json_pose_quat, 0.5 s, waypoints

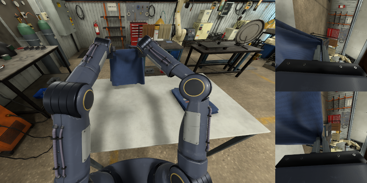R 758 -97 1232, 92 1 -40, 40 0 92, 7. L 757 114 1231, 91 1 -41, 41 0 91, 4. Base. Camera 57 -9 1468, 73 -7 -68, -10 -99 0
{"right": {"position": [0.758, -0.097, 1.232], "rotation": [0.384, 0.589, 0.595, 0.388], "gripper": 0.007}, "left": {"position": [0.757, 0.114, 1.231], "rotation": [0.381, 0.592, 0.597, 0.384], "gripper": 0.004}, "base": [0.000, 0.000, 0.000]}

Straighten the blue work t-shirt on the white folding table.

{"right": {"rotation": [0.385, 0.589, 0.595, 0.389], "gripper": 0.008}, "left": {"position": [0.756, 0.113, 1.231], "rotation": [0.382, 0.591, 0.597, 0.385], "gripper": 0.001}}
